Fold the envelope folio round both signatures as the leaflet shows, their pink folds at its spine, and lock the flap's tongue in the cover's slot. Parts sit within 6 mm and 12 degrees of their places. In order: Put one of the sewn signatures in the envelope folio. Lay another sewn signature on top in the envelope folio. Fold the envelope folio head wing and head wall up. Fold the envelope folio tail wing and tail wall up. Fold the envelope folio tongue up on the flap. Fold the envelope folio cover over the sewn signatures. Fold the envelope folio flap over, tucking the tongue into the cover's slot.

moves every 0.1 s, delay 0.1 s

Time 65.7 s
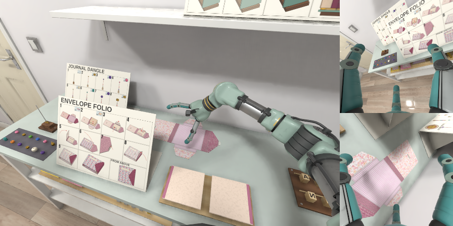C538 R515622389443579522496470595142t500401635i581547638m419547638e589581318 L380578296508542590599506488142t500582647i571459647m429459647e397500281

R466532528501497499500t500499499i504502498m496502498
R466535520t500504502i495497503m505497503
R477527510t500498499i505503497m495503497
R490512503
hold
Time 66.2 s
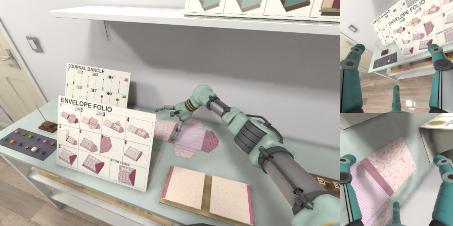C538 R500636402442579519490470595142t500406638i578545641m422545641e559583325 L380578296509542590599505488142t500582647i571459647m429459647e397500281

hold
hold
hold
hold
R500498497
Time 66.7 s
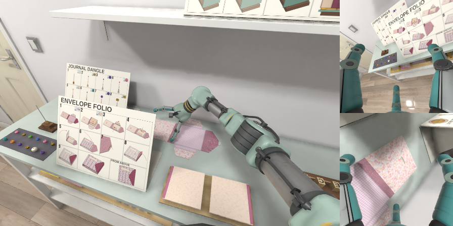C538 R500637403442579520491469595142t500404637i583548638m417548638e558583325 L380578296509542590599505488142t500582647i571459647m429459647e397500281

R501498497
hold
hold
hold
hold
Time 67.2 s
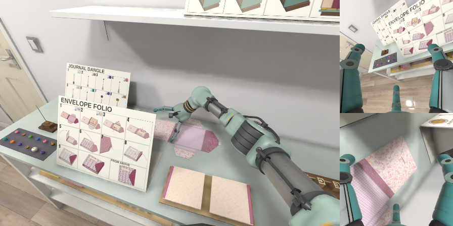C538 R500637403442579520491469595142t500404637i583548638m417548638e559583325 L380578296509542590599505488142t500582647i571459647m429459647e397500281

R501507498
R502515498
R502517497
R503512498
R502506498
R501501497
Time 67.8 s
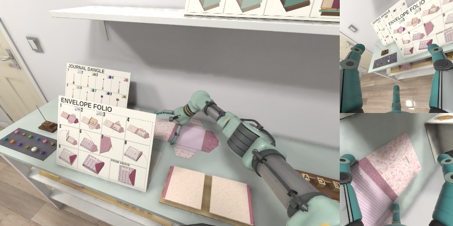C538 R500643403442579520491469595142t500404637i583548638m417548638e556585324 L380578296509542590599505488142t500582647i571459647m429459647e397500281

hold
hold
hold
R505500497t500501501
R508499495
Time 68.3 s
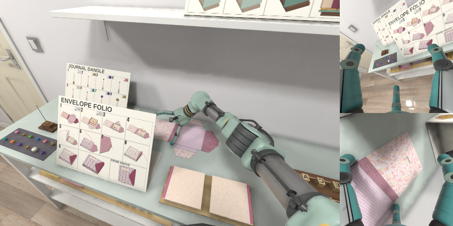C538 R500643403442579520491470595142t500404637i583548638m417548637e555585324 L380578296509542590599505488142t500582647i571459647m429459647e397500281

R511499495
R511500494
R513500493t500499500
R516500491
R520500490501499500500t500499499
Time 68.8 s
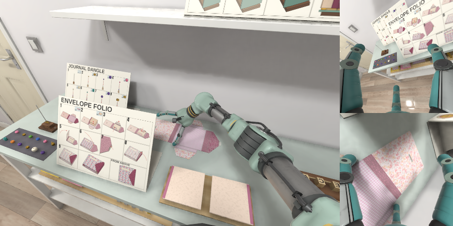C538 R504643401442579520491470595142t500405639i583548638m417548637e561587323 L380578296509542590599505488142t500582647i571459647m429459647e397500281

R522500488501498500500t500499499
R524500487
R526500486501498500500
R526500486500497500500
R526500485500497500500t500498499
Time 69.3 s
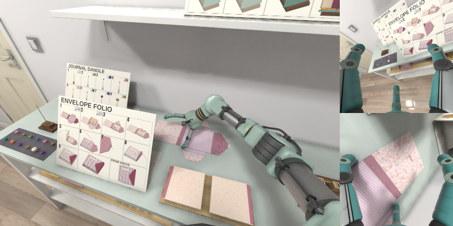C538 R514643396442579519490469595142t500405638i583548638m417548637e574590320 L380578296509542590599505488142t500582647i571459647m429459647e397500281

R526499485501497500500
R525499486501497500500
R517500490
R508500495
hold
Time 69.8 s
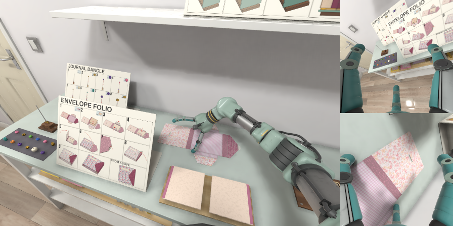C538 R524643391441579517486469594142t500403638i583548638m417548637e585592315 L380578296509542590599505488142t500582647i571459647m429459647e397500281

hold
R509500494500499500500t500500499
R517500489500497500500e514498494
R526499484501496500500
R530499482501496500500
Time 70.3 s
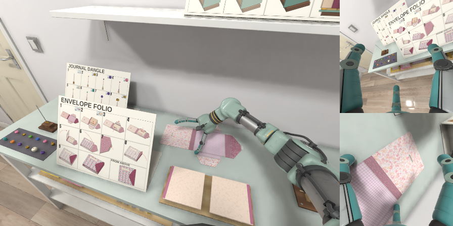C538 R528643388441579515484470594142t500404637i583548638m417549637e589591314 L380578296509542590599505488142t500582647i571459647m429459647e397500281

R533499480500496500500t500503502i495498503m504497503
R534500480500495500500t500506503i491495505m509494505
R535500479500494500500t500508504i488493506m512493506
R536500479500494500500i492495504
R536500478500494500500t500501501i498499501m502498502
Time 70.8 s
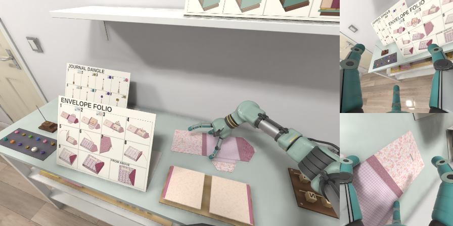C538 R543643379440579511477469592142t500411641i574543643m426543642e601591307 L380578296509542590599505488142t500582647i571459647m429459647e397500281

R536500478500494501500t500497500i503502499m497501499
R534501479500494501500t500495499i506503498m494502498
R533501480500494500500t500495498i506503497m494502497
R531501480501494500500t500493497i507504496m492504496
R530501481501494500500
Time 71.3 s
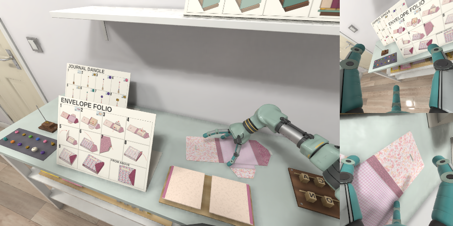C538 R559643370439579505469470590142t500409641i578545641m424545641e612590299 L380578296509542590599505488142t500582647i571459647m429459647e397500281

R527501483500495500500t500496498
R523501486500495500500
R514500491t500498498i502501499m498500499
R506500495m498500499
Rt500498498m497500498
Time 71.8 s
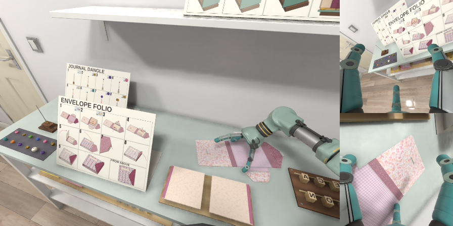C538 R569643364438579501463470588142t500405638i582547638m418549638e618588294 L380578296509542590599506488142t500582647i571459647m429459647e397500281

Rm498499499
Rt500498499m498499499
R500493498t500498499m498499499
R499481497
R493468491t500500501
R484460482t500501501m501500501
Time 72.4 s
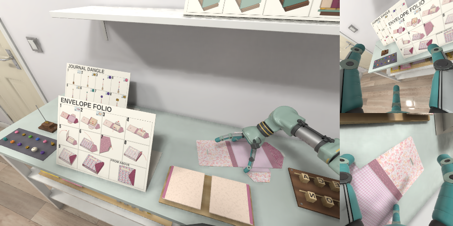C538 R569641363438579501463469588142t500403637i583548638m416548637e619587293 L380578296509542590599506488142t500582647i571459647m429459647e397500281

R473462474500502500500
R463471471500505501500
R456482470500506502500
R452489470500507503500
R451492471500508503500i501500499m500501499
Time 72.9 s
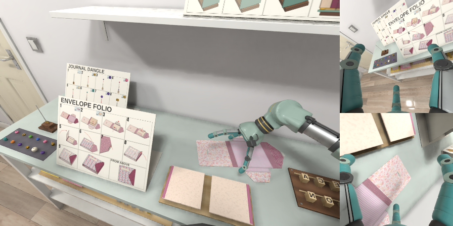C538 R557627354438579504467469589142t500404638i583548638m416548638e625582288 L380578296509542590599506488142t500582647i571459647m429459647e397500281

R450493471500508503500
R450493471501508503500
R450493471501508503500
R451495471500507503500
R451500471500506502500
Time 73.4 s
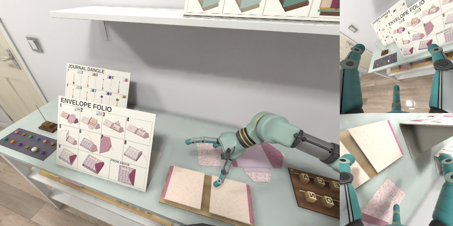C538 R531623339437576514481467592142t500404638i584548637m417549637e624584288 L380578296509542590599506488142t500582647i571459647m429459647e397500281

R453508472500505502500
R456518474
R466520479
R482512488
hold
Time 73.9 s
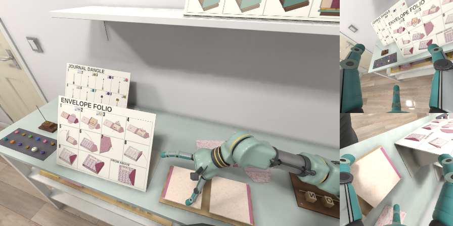C538 R510628328436574518488467594142t500404638i584548637m416549637e614594295 L380578296509542590599505488142t500582647i571459647m429459647e397500281

R501499499
hold
hold
hold
R500499500
R500499501
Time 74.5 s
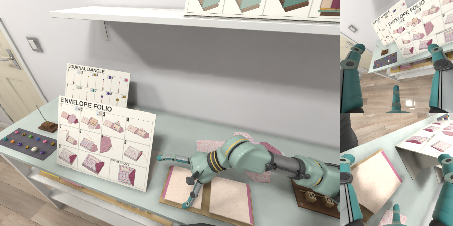C538 R508629327436574518488467594142t500404638i584548637m416549637e613596295 L380578296509542590599505488142t500582647i571459647m429459647e397500281

hold
R501499500
hold
hold
R499507499
R498515499
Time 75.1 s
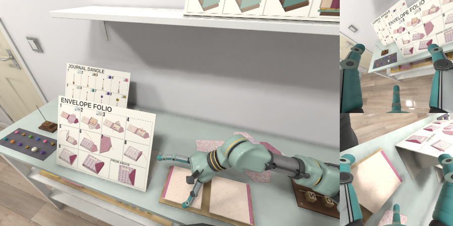C538 R508630327436574518488467593142t500404638i584548637m416549637e612596295 L380578296509542590599505488142t500582647i571459647m429459647e397500281

R498521499
R498519500
R499513500
hold
hold
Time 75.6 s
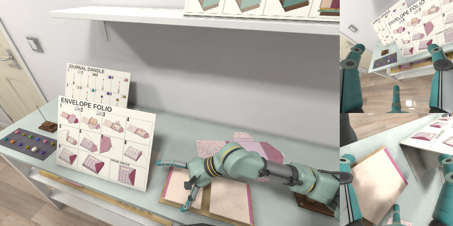C538 R507638328436574518488467593142t500404638i584548637m416549637e611600293 L380578296509542590599505488142t500582647i571459647m429459647e397500281

Rt500505503i496498503m502498502
Rt500512508i489495508m509494508
Rt500512508i490495508
Rt500510506i490494507m510494507
Rt500501500i498499501m503499501
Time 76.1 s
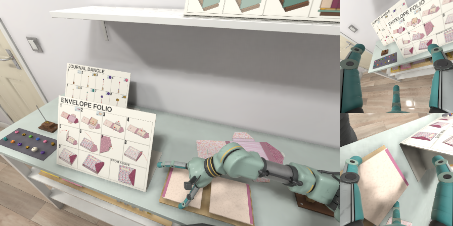C538 R507638328436574518488467594142t500413644i577544643m422545642e611601293 L380578296509542590599505488142t500582647i571459647m429459647e397500281

Rt500501499i496497501m506496502
Rt500504500i492496502m509493504
Rt500507502i491495503m510492504
Rt500511504i490494504m510491505
Rt500513506i492495504m510490506
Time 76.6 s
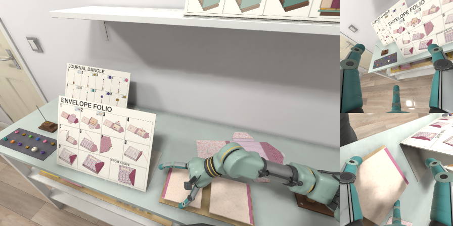C538 R507638328436574518488467594142t500414644i566538648m428544644e611601293 L380578296509542590599505488142t500582647i571459647m429459647e397500281

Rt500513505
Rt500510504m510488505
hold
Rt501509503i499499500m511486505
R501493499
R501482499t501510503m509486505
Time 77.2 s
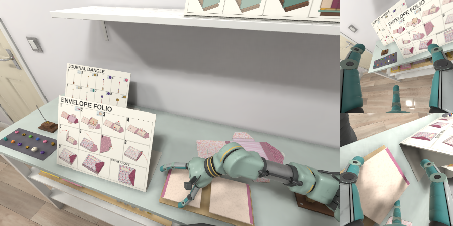C538 R507638328436574518488467594142t500416646i559534651m427545644e611601293 L380578296509542590599505488142t500582647i571459647m429459647e397500281

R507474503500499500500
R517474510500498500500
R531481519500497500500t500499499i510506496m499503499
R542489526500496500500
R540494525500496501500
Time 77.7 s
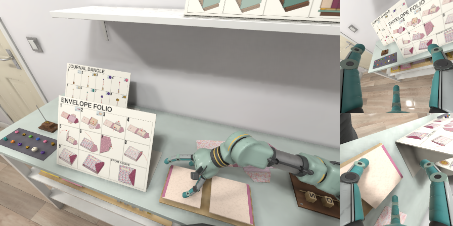C538 R513629331435575517486467593129t500425648i560534650m435533649e616593294 L380578296509542590599505488142t500582647i571459647m429459647e397500281

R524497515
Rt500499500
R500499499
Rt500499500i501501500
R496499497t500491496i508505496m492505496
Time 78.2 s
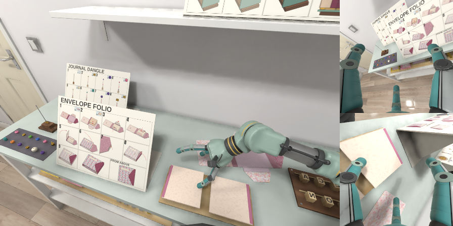C538 R523628338434574514483467593141t500421647i568539647m431539647e621588290 L380578296509542590599506488142t500582647i571459647m429459647e396500281

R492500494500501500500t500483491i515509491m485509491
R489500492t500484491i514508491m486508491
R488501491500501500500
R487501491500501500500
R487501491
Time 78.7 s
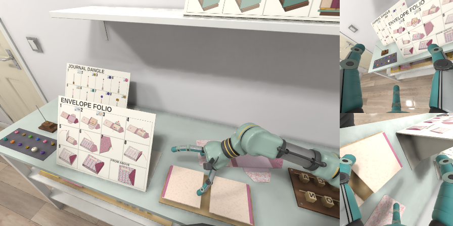C538 R520628336434574515484467593142t500404638i582547639m417548638e619589292 L380578296509542590599506488142t500582647i571459647m429459647e397500281

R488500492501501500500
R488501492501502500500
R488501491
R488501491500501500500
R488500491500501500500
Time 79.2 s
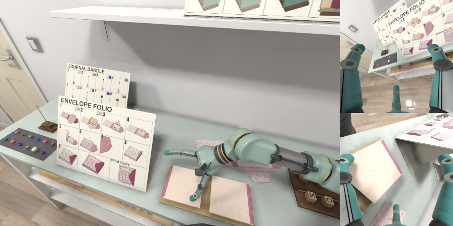C538 R514629332435574517486466593142t500403637i584548638m416548637e616592293 L380578296509542590599506488142t500582647i571459647m429459647e397500281

R488500492
R488501492500501500500
R487501491500501500500
R491500493
hold
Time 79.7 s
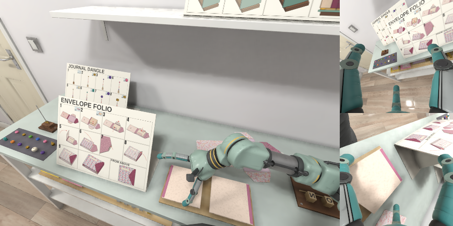C538 R508630329435574518487466593142t500403637i584548638m416548637e612595296 L380578296509542590599505488142t500582647i571459647m429459647e397500281

R499499498500501500500
R500499499
hold
hold
R501506500
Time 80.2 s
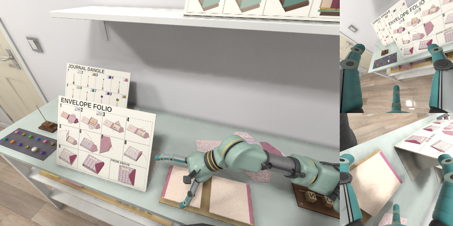C538 R506630328436574519488466594142t500403637i584548638m416548637e611596296 L380578296509542590599505488142t500582647i571459647m429459647e397500281

R501514500
R501519500500499500500
R501518500
R501511500
R501505499
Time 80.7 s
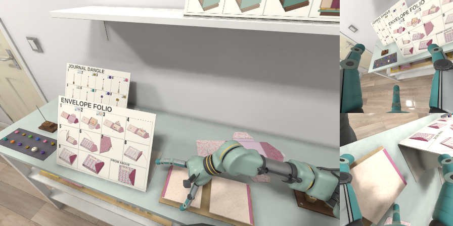C538 R507637328435574518488467593142t500403637i584548638m416548637e611599294 L380578296509542590599505488142t500582647i571459647m429459647e397500281

hold
Rt500505503i496498503m504498503
Rt500513508i489494508m511494508
Rt500512508i489494508
Rt500510506i489494506m510494506
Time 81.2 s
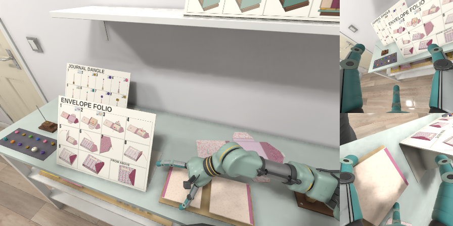C538 R507638328435574518488466593142t500411642i578545642m422545642e611600294 L380578296509542590599505488142t500582647i571459647m429459647e397500281

Rt500503501i495497503m499500500
Rt500495497i496498502m498500499
Rt500498499i496498502m502498502
Rt500503501i490494503m510494504
Rt500512505i484490504m517490507
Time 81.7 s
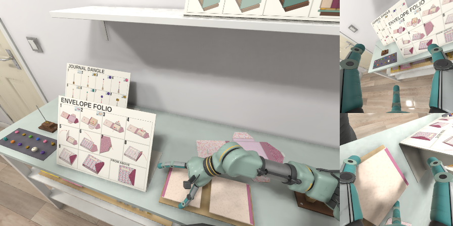C538 R507638328435574518488466593142t500411643i569540647m424544644e611600294 L380578296509542590599505488142t500582647i571459647m429459647e397500281

Rt500514505i483490503m517490506
Rt500515506i486492501m515487506
Rt500515506i491495500m513485506
Rt500513505i496498500m511483506
Rt500510504i504502500m506486505
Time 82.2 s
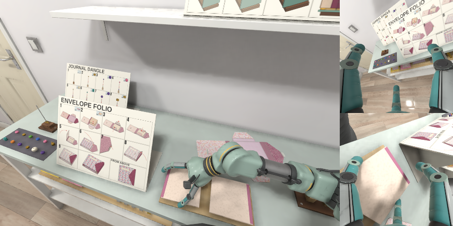C538 R507638328435574518488467593133t500414645i548528650m431546646e611600294 L380578296509542590599505488142t500582647i571459647m429459647e397500281

Rt501507503i508505499m503488504
Rt501506502i510505498m502489503
R500498499t501504502i509505498m503492503
R500496499t501504501i507504498m503494502
R500492499t501504501
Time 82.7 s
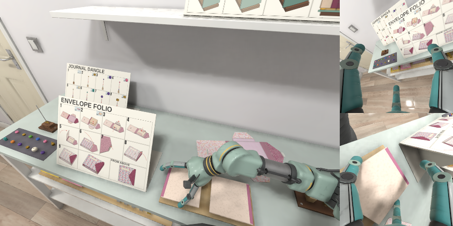C538 R507638328435574518488467593142t500413645i559534649m427544645e611600294 L380578296509542590599505488142t500582647i571459647m429459647e397500281

R500489499m504494502
R501486499t501505502m505494503
R501484499i499500500
R501486499t501506503i498499501m506493504
R500491499t501506503m507492504
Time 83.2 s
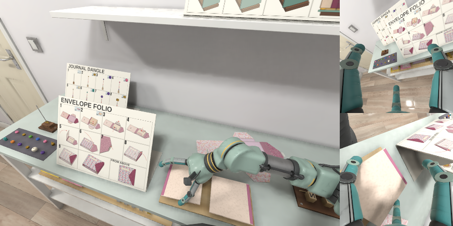C538 R507633328435574518488466593142t500413644i561535648m426544645e611597295 L380578296509542590599505488142t500582647i571459647m429459647e397500281

hold
Rt501506502i499499500
Rt501508503i497498500m508491504
R502498500t501509503i496498500m510490504
R507491503t501508503i498499500m509491504
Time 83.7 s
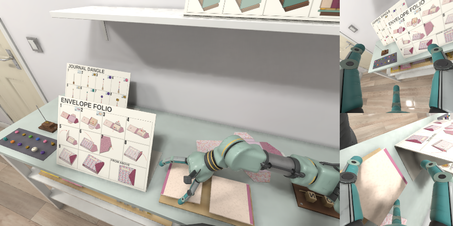C538 R507631328435574518488466593142t500414645i558533648m427543645e611596296 L380578296509542590599505488142t500582647i571459647m429459647e397500281

R515484507t501507502i501500500m506492503
R524484512500499500500t501506502i502501500m504492503
R533488515500498501500t501505502i503502500
R539494518500497501500t501505502i503502499m503493502
R542497519500497501500t501504502i503502499
